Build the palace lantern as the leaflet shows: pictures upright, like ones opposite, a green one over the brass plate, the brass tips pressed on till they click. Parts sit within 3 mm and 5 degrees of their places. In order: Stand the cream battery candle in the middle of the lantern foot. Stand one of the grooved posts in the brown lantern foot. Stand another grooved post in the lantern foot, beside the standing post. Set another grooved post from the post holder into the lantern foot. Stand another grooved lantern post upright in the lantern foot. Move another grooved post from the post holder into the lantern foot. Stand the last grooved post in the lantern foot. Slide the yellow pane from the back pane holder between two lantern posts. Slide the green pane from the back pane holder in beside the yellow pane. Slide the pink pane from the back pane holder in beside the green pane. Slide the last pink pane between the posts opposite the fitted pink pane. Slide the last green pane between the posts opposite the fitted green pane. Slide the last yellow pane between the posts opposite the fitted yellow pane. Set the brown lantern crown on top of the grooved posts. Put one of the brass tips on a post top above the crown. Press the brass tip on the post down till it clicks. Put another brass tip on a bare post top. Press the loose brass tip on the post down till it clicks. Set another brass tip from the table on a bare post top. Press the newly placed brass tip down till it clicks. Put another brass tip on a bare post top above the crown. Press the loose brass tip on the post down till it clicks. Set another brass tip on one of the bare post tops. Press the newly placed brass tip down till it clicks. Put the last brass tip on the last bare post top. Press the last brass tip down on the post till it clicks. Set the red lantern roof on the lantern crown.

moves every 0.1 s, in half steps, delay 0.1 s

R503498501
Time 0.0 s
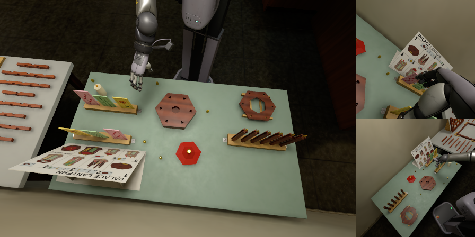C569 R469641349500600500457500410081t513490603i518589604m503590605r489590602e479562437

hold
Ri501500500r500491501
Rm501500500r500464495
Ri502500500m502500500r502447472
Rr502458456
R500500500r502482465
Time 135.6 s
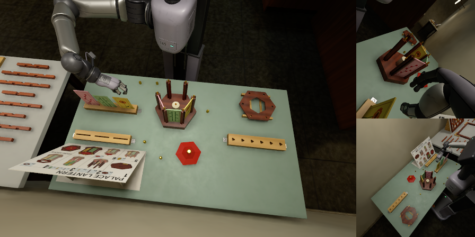C569 R433659347507600499594493468032t512517604i520561605m506562605r492534555e389616421

R433508514499552503500
R433508514501552502500
R432508512501552502500
R432508512500552500500
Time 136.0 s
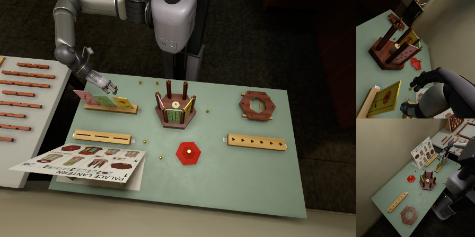C569 R422661349506600498581494442032t512517604i520561605m506562605r492534555e388618432

R430508513500552500500
R430508513500550500500
R432508512499550503500
R432508512499552503500
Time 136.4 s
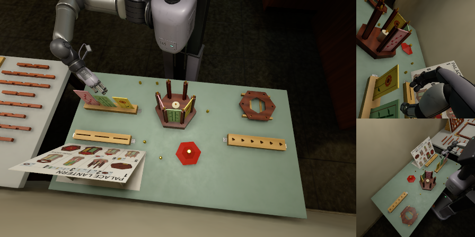C569 R411662351505600496563494422032t512517604i520561605m506562605r492534555e390621442

R432508512501552502500
R432508512500552500500
R432508512500552500500
R432508512501552502500
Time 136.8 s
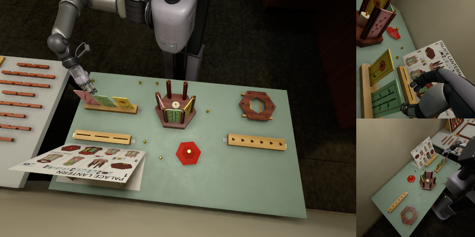C569 R400664353503600495538494408032t512517604i520561605m506562605r492534555e392624448

R432508512501552502500
R431508511501552502500
R431510511499550503500
R436514512499550503500
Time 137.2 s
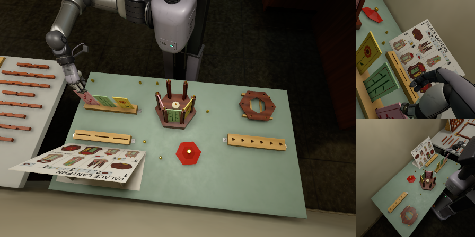C569 R390665354501600495514495401032t512517604i520561605m506562605r492534555e393625453

R445520511501546502500e505498518
R462524508500536500500
R481526503500526500500
R493518500
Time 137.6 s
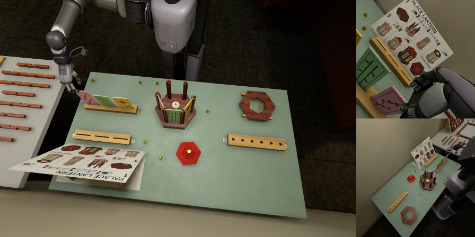C569 R383669356500600495493495400032t512517604i520562605m506562605r492534555e394625455

hold
R502504499
hold
hold
